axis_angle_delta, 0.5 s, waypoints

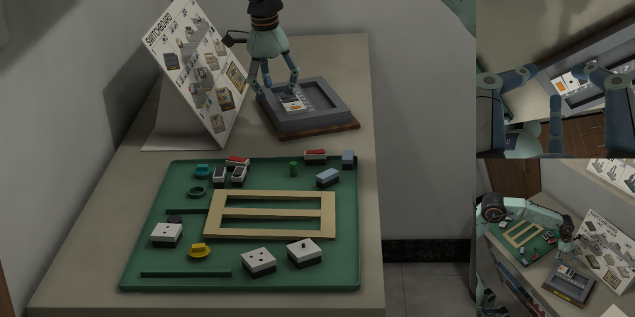R 475 -326 110, -2 -9 -100, -63 -77 8, 50, tips 0 -34 147, 27 16 146, -28 16 146. Base. Camera 294 1327 770, 15 -88 -45, -99 -12 -9

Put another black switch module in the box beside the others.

position: 5.5 17.3 -0.1; rotation: 0.27 0.89 0.38 17.6; gripper: 6.6; thumb: 0.0 -0.6 0.0; index: 0.7 0.4 0.0; middle: -0.7 0.4 0.0
base: 0.0 0.0 0.0
